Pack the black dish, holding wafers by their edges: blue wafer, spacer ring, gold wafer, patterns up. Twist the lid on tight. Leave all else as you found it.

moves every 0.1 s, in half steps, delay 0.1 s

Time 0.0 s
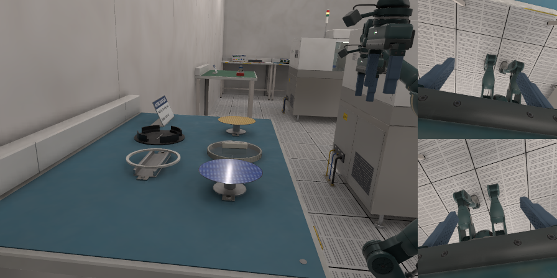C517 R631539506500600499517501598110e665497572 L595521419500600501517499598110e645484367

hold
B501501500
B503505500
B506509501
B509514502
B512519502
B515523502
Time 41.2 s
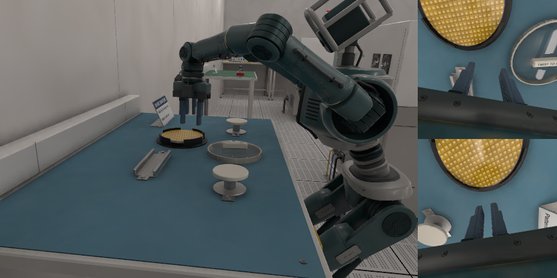C517 R485562537501600508402500518014e546502575 L489560489498600493594499466044e535496434

R537496507482538509500e537472557 L606498479504600493500
R537500507479542507500 L606500479505602495500
R533500506479542507500 L598500481505600495500
R524500504483534504500 L575502487503588495500
R515500502488524503500 L549502492503570497500
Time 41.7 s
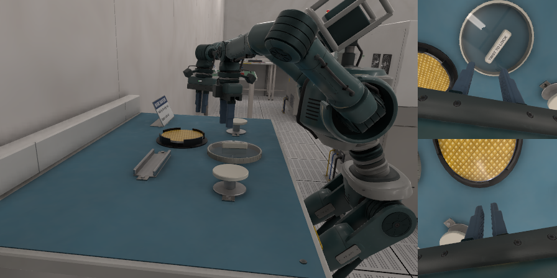C517 R495561539492599491415498552014e556496590 L518559483499600499522499403044e542495414

R507500502494512501500 L524502496503540497500
L508500498501514498500
L500500500
hold
L500506500
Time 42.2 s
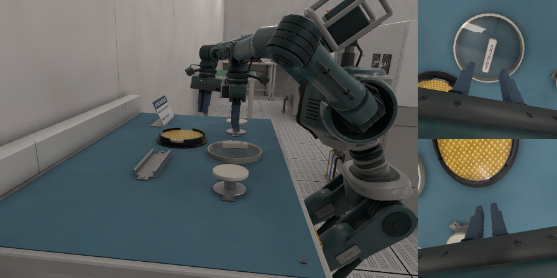C517 R497561540490599487419500559014e559495593 L523559482500600500497500400044e543498410

L502528500
L503554497e492512500
L503568497500500500500
L503570497
L502554500
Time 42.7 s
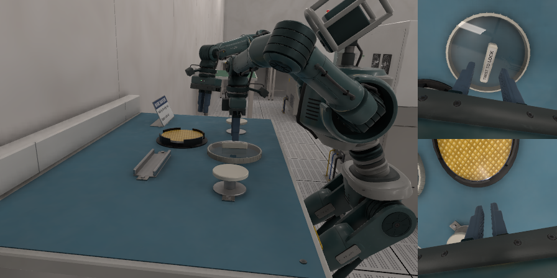C517 R497561539491599487419500559014e559495593 L523571482500600500497500400044e541501410

L500534500
L500516500
hold
hold
L502500500500500500460
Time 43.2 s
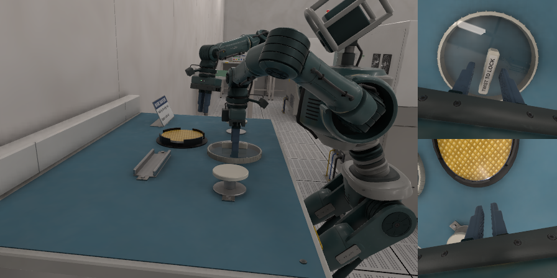C517 R497561539491599487419500559014e559495593 L524577482500600500497500400044e538504410

L502500500500500500460
L500500500500500500461
hold
hold
hold
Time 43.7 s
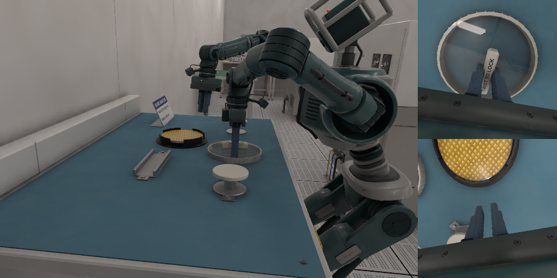C517 R497561539491599487419500559014e559495593 L524577482500600500497500400015e539504410

L500498500
L500490500
L500478500
L498466500
L498462500
L500474500
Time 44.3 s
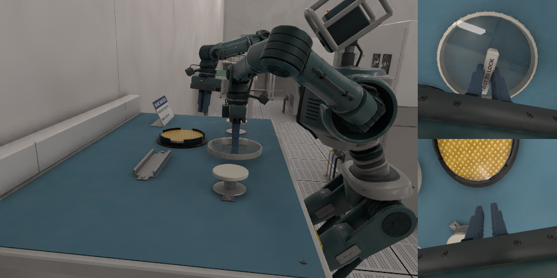C517 R497561539491599487419500559014e559495593 L524573481500600500497500400015e540502410

hold
hold
hold
L499470502500488500500
L495444505500472500500
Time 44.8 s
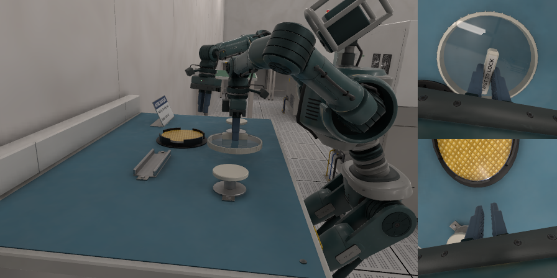C517 R497561539491599487419500559014e559495593 L524569481500600500498500400015e540501410

L483448513500454500500e513466517
L469468522500436500500e504470532
L453486533500428500500e493478547
L442496541500426500500
L436500547500426502500
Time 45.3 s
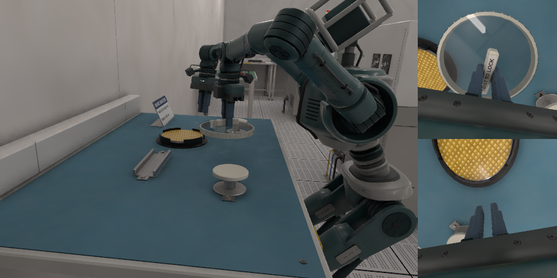C517 R497561539491599487419500559014e559496593 L516560487500600500548500412015e542495416

L432500550500426502500
L432500550500426502500
L430502551500424502500
R500504500 L432502550500426502500
R500508498 L432504550500426500500
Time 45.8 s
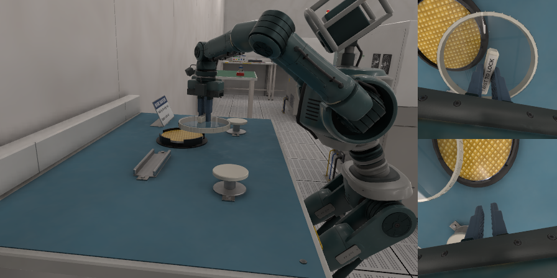C517 R497561539490599487419500559014e559496593 L498560501500600500593500464015e536494435

R497518497 L432510548500426502500
R497528497 L437520545500428502500
R497538495 L448526538500432502500
R496538493 L464526528500444502500
R496532493 L479522516500462502500
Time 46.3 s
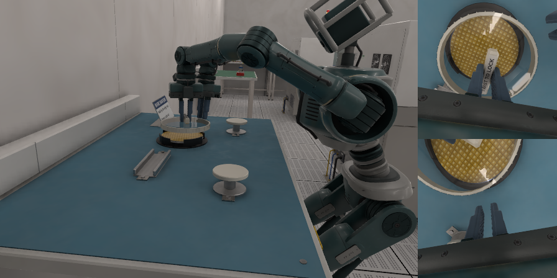C517 R496568539491599487419500559014e557498593 L482564513500600500596500528015e532501455

R497522497 L489514507500482500500
R500512498 L496508501500494500500
hold
hold
hold
R498500500 L504500501502500510500
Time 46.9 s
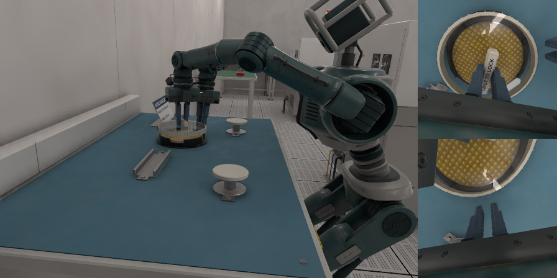C517 R495572538490599487419500559014e555500592 L480567514500600500592500540015e531504460

R498502500 L508502500504500517500
R500502498 L508506498
R500504498 L501510498501500504500
R498508499 L495512497502500500500
R498508499 L493508498504500499500
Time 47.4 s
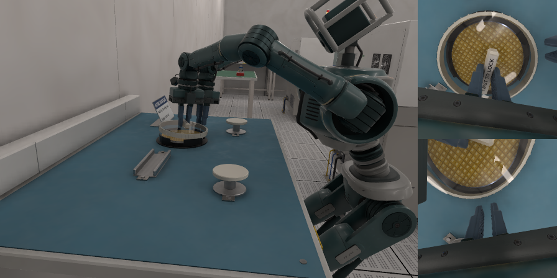C517 R495573537491599487419500559014e555500592 L481569514492600502591507540015e532500456

R498508499 L495506497507500496500
R500510498 L498504499507502494500
R499510496 L499504502505502497500
R497510497 L500502506501500498500
R497510497 L501506506497500497500
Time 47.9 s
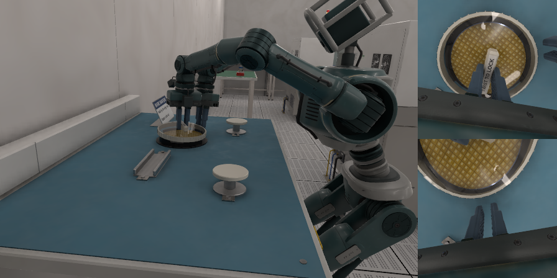C517 R495575537491599487419500559014e554501591 L480570514494600507592502540015e531503454

R497510497 L501508504495500495500
R497510497 L500510502492500494500
R498508499 L500510500492500494500
L502512500493500498500
R500502500 L501510498
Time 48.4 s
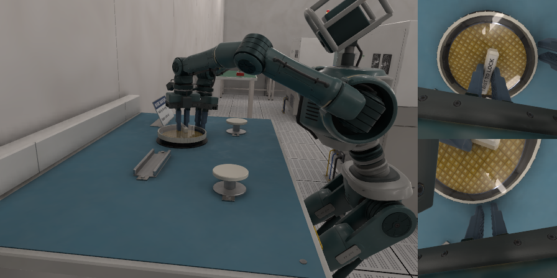C517 R494578536491599487419500559014e552502590 L480573514499600502592500540015e530506458

hold
L500506500498500500500
hold
hold
R498508492 L500506500499518502500
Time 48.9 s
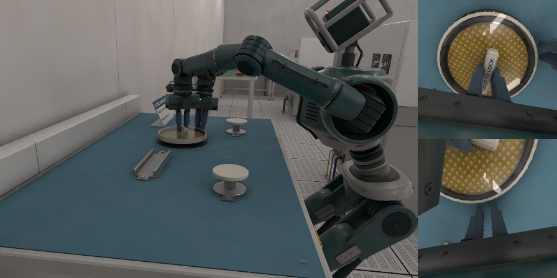C517 R494578536491599487419500559014e552502590 L480573514500600501592499540015e530507459

R497516486 L500506500498540500500
R495518489 L500506500498568500500
R497516497 L500506500498588500500
R500514500 L500506500498596500500e495508495
R500514500 L500506500498600500500
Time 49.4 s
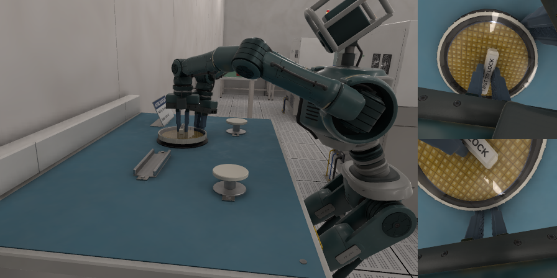C517 R493581534490599487419499559014e551504589 L480573514500600501599500487015e529508458

R500514500500500498500 L500506500498600500500
L500506500498600500500
L500508500498600500500
L498508500498598500500
L498508500499600502500
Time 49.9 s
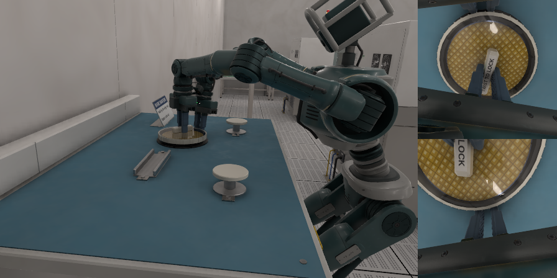C517 R493581534490599487419499559013e551504589 L480574514501600501551500414015e527511456

L499508502499600502500
L499508502499600502500
L499508502499600502500
L499508502499600502500
L499508502499600502500e500504498
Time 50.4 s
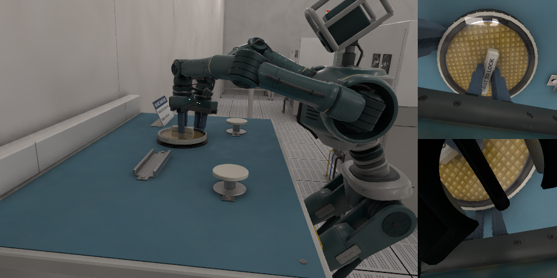C517 R493581534490599487419499559013e551504589 L480574514501600501463501407015e526515455

L499508502499600502500
L499508502499596502500
L499508502499578502500
L500508502499558502500
L500508502500532502500
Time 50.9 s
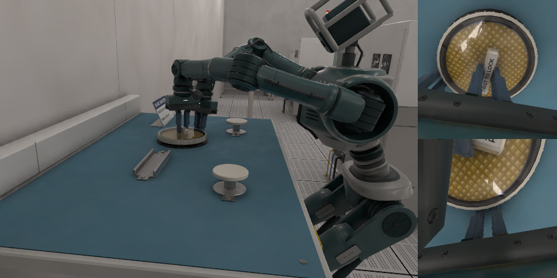C517 R493581534490599487419499559013e551504589 L480574514500600500408500460015e525517454

hold
L502508501498510500500
hold
hold
R496510501 L504502499498504500500
R496506501 L504498499498502500518
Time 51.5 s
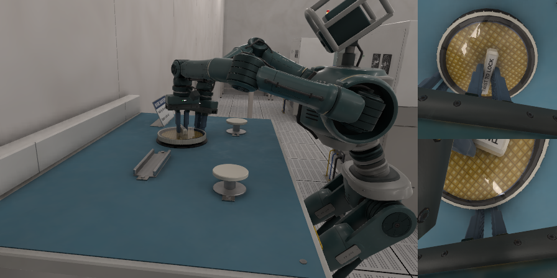C517 R494581534490599487419500559013e551504589 L480574514500600501406500466015e525517454

R498504500
R500500502 L502494500
R504488507 L500476500500500500500
R507470513 L501452498
R513444519500496500500 L512430489
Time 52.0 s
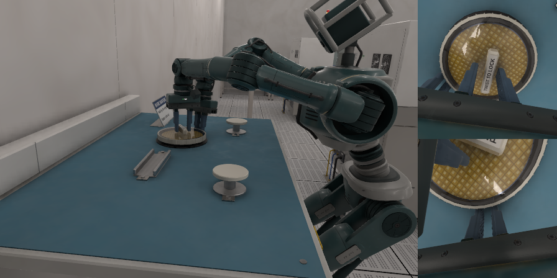C517 R493581535491599487419500559014e551503589 L480572514500600500406500466033e525516454

R518424524500488500500 L522420474
R521414528500478500500 L533422461
R521416526500470500500 L540432455
R516434521500470500500 L533452461
R510456514500476500500 L524470471
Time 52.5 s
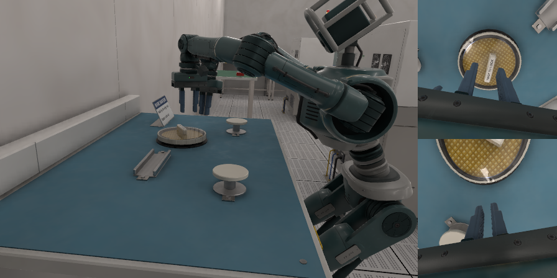C517 R498561541493599486411500546014e559497596 L487553507499600500406500467033e529505444

R504480507502486500500 L511490487
L503498497
hold
L500500500
hold
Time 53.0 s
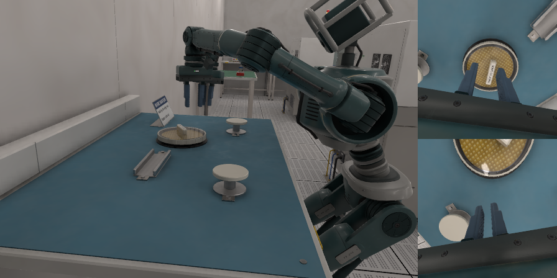C517 R500555543494599486406500535014e561496597 L490549503500600500406500467033e530503440

hold
hold
hold
hold
hold
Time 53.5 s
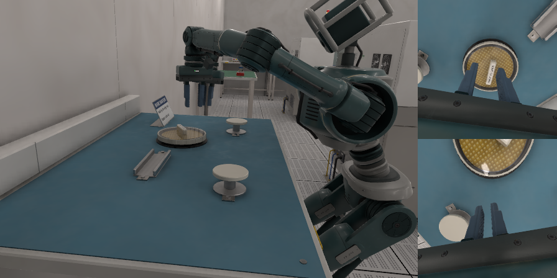C517 R500555543494599486407500536014e561496597 L490549503500600500406500467033e530503440

hold
hold
hold
hold
hold
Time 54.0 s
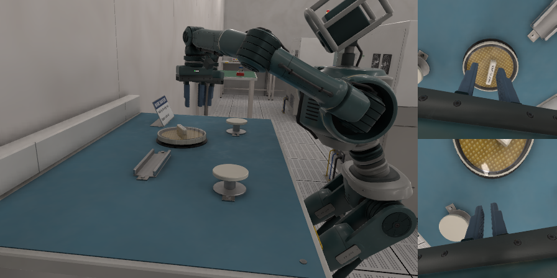C517 R500555543494599486407500536014e561496597 L490549503500600500406500467033e530503440

done
